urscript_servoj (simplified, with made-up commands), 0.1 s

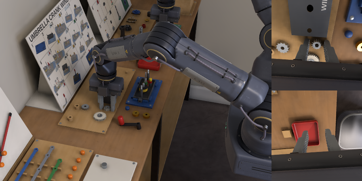R joints 19 32 5 89 -27 57 -91, 493 -353 110, 0 0 -100, -100 -3 0, 38. L joints -11 69 8 62 -32 59 -55, 597 40 12, 0 0 -100, -100 -3 0, 32. Torso joints 464. Base. Camera 147 1218 1010, 23 -77 -59, -96 -29 1
right: servoj([0.3291, 0.5643, 0.0959, 1.5587, -0.4760, 0.9863, -1.5925])
right: rq_move(168)
left: servoj([-0.1916, 1.1977, 0.1433, 1.0745, -0.5596, 1.0368, -0.9645])
left: rq_move(181)
set_torso([0.464])
set_base([0.000, 0.000, 0.0000])

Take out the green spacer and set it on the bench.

left: servoj([-0.1936, 1.1887, 0.1452, 1.0748, -0.5572, 1.0457, -0.9658])
